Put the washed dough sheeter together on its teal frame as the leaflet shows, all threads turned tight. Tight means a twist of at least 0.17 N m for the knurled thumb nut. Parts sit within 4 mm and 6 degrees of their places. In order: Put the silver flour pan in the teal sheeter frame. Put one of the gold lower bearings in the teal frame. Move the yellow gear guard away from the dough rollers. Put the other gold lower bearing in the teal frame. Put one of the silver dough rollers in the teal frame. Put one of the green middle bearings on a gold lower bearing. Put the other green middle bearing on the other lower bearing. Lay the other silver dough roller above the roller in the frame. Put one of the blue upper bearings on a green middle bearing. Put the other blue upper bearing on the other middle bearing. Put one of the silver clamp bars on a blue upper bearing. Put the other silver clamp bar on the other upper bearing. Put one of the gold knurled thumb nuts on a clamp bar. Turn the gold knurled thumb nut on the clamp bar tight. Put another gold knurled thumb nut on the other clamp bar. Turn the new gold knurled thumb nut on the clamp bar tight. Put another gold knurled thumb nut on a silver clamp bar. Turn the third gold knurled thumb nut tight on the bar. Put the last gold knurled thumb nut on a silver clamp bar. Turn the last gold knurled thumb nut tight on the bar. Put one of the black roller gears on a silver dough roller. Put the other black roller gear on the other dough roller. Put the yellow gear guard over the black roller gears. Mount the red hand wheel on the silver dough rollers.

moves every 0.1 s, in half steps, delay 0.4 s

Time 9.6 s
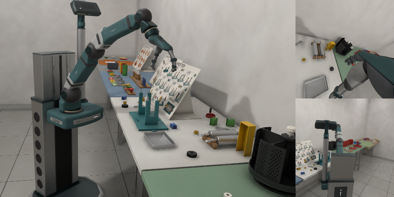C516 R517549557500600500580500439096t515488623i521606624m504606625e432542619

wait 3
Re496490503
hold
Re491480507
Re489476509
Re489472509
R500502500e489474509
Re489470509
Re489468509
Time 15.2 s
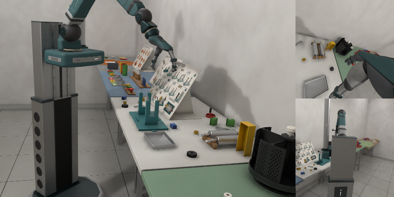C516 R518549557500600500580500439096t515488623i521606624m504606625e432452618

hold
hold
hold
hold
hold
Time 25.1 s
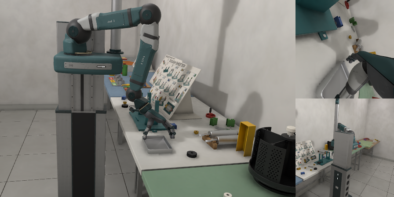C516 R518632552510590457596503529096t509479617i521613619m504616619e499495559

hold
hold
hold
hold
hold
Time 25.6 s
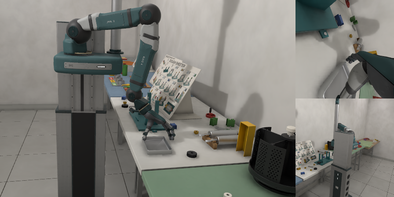C516 R518633551510590457596503528096t506479617i521612620m504615620e499495558

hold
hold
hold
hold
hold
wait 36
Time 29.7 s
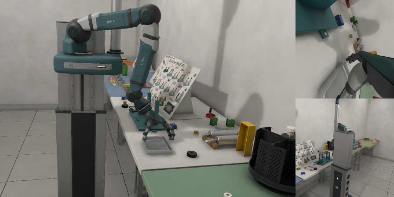C516 R518633551510590457596503529096t505478617i521612620m504615620e499496559

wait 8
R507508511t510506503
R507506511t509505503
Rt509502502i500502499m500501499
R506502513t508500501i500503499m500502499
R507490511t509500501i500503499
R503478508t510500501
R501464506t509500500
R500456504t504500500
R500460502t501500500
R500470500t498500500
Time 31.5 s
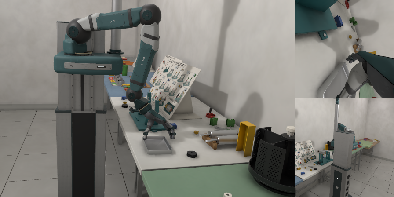C516 R519631552511590458596501529096t511478617i521615619m504616619e499494560

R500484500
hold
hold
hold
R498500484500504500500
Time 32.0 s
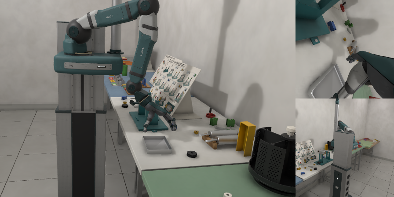C516 R519622553513590458596500528096t516478617i521615619m504616619e496485561

R494500467500508500500
R491500455500512500500
R490500448500514500500
R489500454500512500500
R490500467500508500500
R494500481498504500500
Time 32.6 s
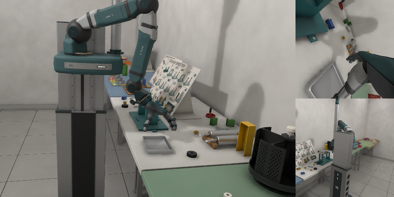C516 R518621548511590457597500524096t515478617i521615619m504616619e495485557

R497500492
hold
hold
hold
R498518498
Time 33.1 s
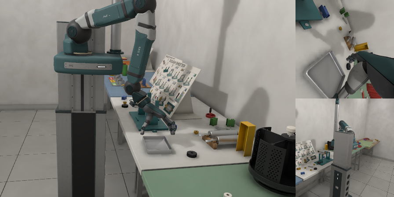C516 R516621540507590456599500516096t515478617i521615619m504616619e493485551

R498536498500502500500
R498542498
R500540498t500501501
R500534500t500504501i500497501m500499500
R500524502t500502501i500499501m500498502
R500516500t500503501i500498501m500499500
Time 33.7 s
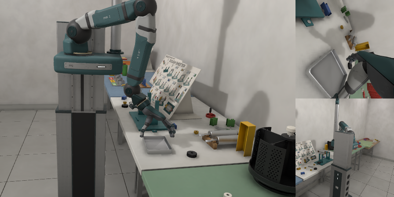C516 R516626539507590456599500516096t515478617i521615619m504616619e495491550

R500510500t500508503i500495502m500497501
Rt500499500i501500500m500499500
Rt500501500i500498501m500499501
Rt500504501i500496502m500498501
Rt500511503i500491503m500495502
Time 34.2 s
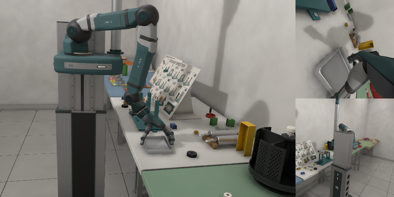C516 R516634539507590456599500516096t515481619i521613620m504615620e497498549

hold
Rt500509502m500496501
Rt500509503i500494503
Ri500493503m500498501
Ri499491503
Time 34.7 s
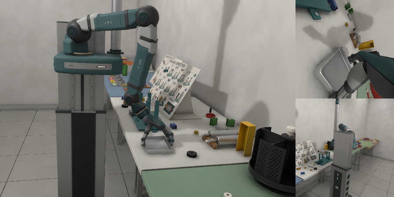C516 R516634539507590456599500516096t515486620i521609621m504610622e497498549

Rt501510502i499490503m500497501
hold
R500498500
R500478500
R500454498
R496432483500504500500t499507502i500490504m500496501
R492416467500510500500
R490408452500514500500
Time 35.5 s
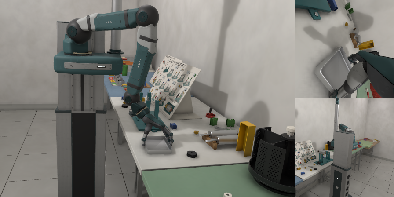C516 R516633539507590456599500516096t516488622i521610621m504609623e496496549

R486408448500514500500
R484408448500514500500
R484408446500514500500
R482414447500514500500
R482422451500512500500
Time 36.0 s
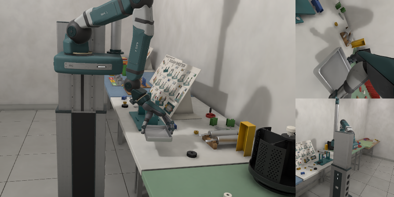C516 R514612531504590456600500508096t515486622i521609622m504608623e485473547

R484436462500510500500
R489454473500506500500
R494476483
R497492492500502500500
hold
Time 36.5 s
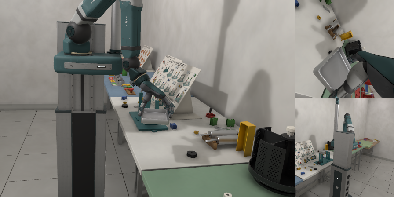C516 R510589519498590456600500496096t515486622i521610622m504608623e466453549

hold
hold
B494500504
Rt498509502 B484500511
R499498506 B472500518
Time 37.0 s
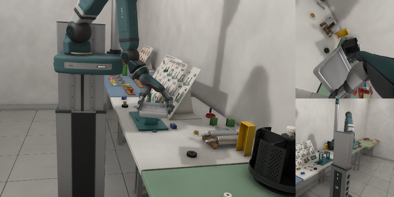C516 R509585516497590456600500493096t515486622i521610622m504608623e463450550

B461499525
B452499531
R500498502 B445498535
B439498539
B436498541
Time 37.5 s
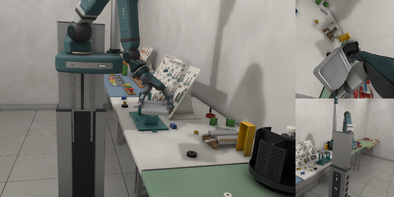C516 R511585532499590456600500498096t514486622i521609622m504608623e464450563

R498498504 B435497541
B436497542
B439498538
B444498534
B452498531
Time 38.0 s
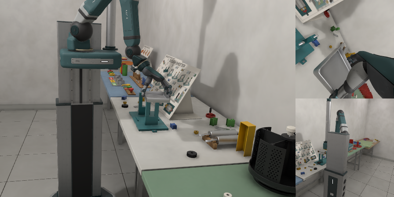C516 R512585579506590456599500513096t514486622i521610622m504608623e461451603

Rt500509502 B461499525
B471499517
R501500494 B482500511
hold
hold
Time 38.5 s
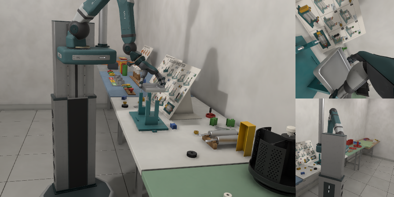C516 R507585620512590457597500526096t514487622i521610622m504608623e454451636

hold
hold
hold
hold
hold
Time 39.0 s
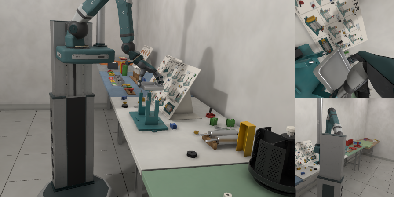C516 R506585624512590458596500527096t515487622i521610622m504608623e452451641

R495516493504506500500
R491534489506510499500
R493544491
R498544496
R498526500500500500500t500508502
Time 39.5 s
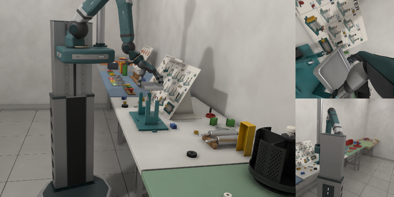C516 R506586624511590458597500526096t515487622i521610622m504608623e453451641

hold
hold
hold
hold
R502504496502502500500
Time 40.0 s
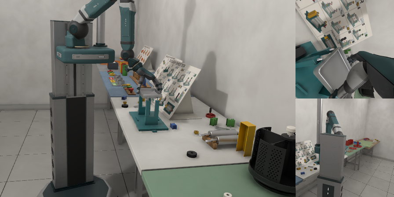C516 R505595623511591459597499523096t515486622i521610622m504608623e460458638

R501508492502504500500
R499516494
R498524498
R500538500
R500554500
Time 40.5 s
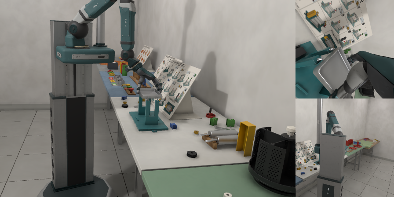C516 R505596623510591460598499521096t515486622i521610622m504608623e461459637

R500570500
R500582500
R498584502
R498576502
R500556502
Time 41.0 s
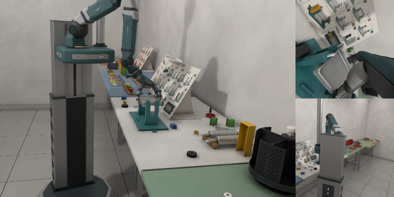C516 R505609622510591460598499521096t515486622i521610622m504608623e470471635

R500536502
R498520502
R498512500
R500508500
R500506500
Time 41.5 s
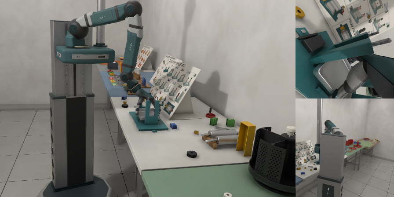C516 R505627622510591460598499521096t515486622i521610622m504608623e478489632

Rt499507501
R500502500t500505501i500493502
R500502500t500502500i500498501m500499500
R500502500t500498499i500501499m500501499
Rt500496498i500503498m500504498
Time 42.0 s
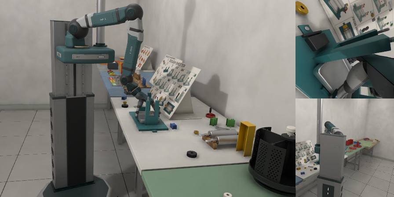C516 R505629622510591460598499521096t515486622i521610622m504608623e479492632

Rt500494497i500505497m500505497
Rt500493497i500506497m500506497
Rt500496498i500503498
R500496500
R500480500
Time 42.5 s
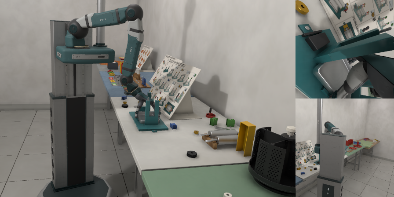C516 R505630622510591460598499521096t516482620i521613620m505612621e479492632

R500458500
R498436500
R500420500
R500412500500500502500
R500408498
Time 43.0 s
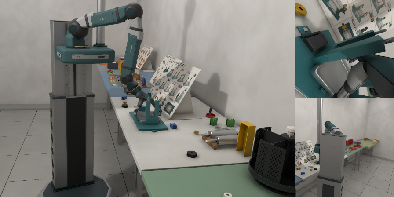C516 R505625622510591460598499521096t516478618i521616618m504616619e477488632

R500412498
R498420498
R500438498
R500456498
R500478500
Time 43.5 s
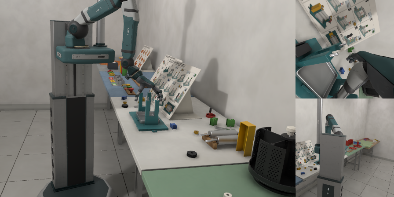C516 R505601622510591460598499521096t516478618i521616618m504616619e465464636

R500494500
hold
hold
hold
Rt500502501i500497502m500499501
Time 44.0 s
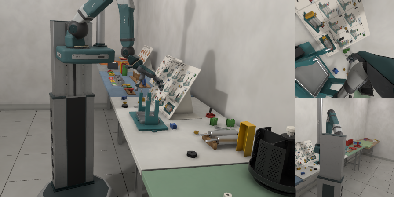C516 R505591622509591460598499521096t516478618i521616618m504616619e457455638

Rt500505503i500494504m500496503
Rt500509505i500488506m500492505
Ri500491505m500492505
Ri500496502
hold
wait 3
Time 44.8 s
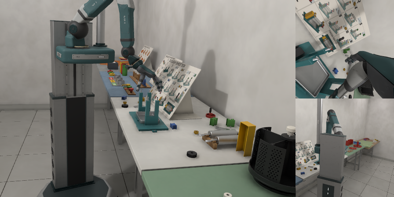C516 R505591622509591460598499521096t515486622i521606624m505608625e457455638

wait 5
R500476500t500511502i500492502m500494500
R500450500t500517502i500484502m500488500
R501428508502502498500i500485501m500489500
R503422523506502497500t499510500i500490500m500489500
R510448552517506494500t499508499i500491499m500488499
R515486578525508491500t500510500i500490500m500488500
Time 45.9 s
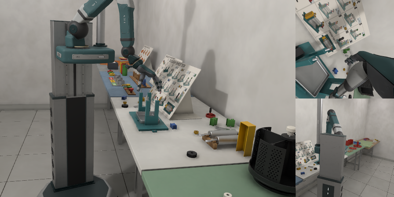C516 R505588622509591460598499521093t516494624i521601625m505603626e452451640

R515518589529510491500t500511500i500489500m500488500
R511538592531510492500t500510500i500489500m499488500
R507544593531508492500t500508500i500495500m499493500
R503544595531508492500t500502500i500496500m500495500
R498544597533508494500t500503500m500497500
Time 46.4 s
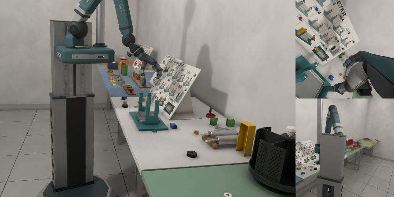C516 R508576636513595473598491516055t515512625i521581626m505584625e445445647

R494544596533508496500t500503499i500496499
R490542596535508496500t500501500i500499500m500499500
R486542595534508498500
R484542595534506500500i500501500
R484542595536506500500
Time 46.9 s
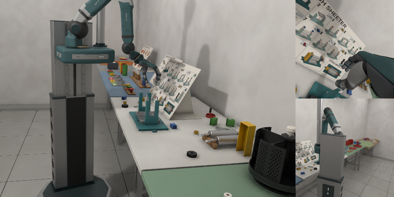C516 R509588661518598500598482503037t515521625i521572626m504573625e459455657

R482540595536508502500t500501500
R477540592536506504500
R469538587535506506500
R462538582535506508500
R459536574533506508500
